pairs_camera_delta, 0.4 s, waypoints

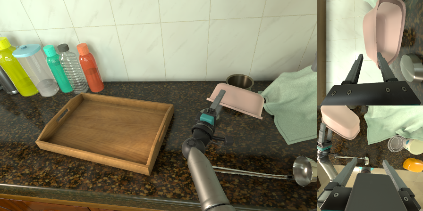R 427 -96 489, 10 75 66, 99 2 -17, 80. L 223 -25 728, 52 -68 51, 16 67 73, 43. Camera 609, -10 -75 -66

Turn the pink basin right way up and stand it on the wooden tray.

R: position x=+0 y=+0 z=+0 | L: position x=+14 y=-14 z=+15 rotation rx=+0.5 ry=+0.3 rz=-0.3 grip=-12
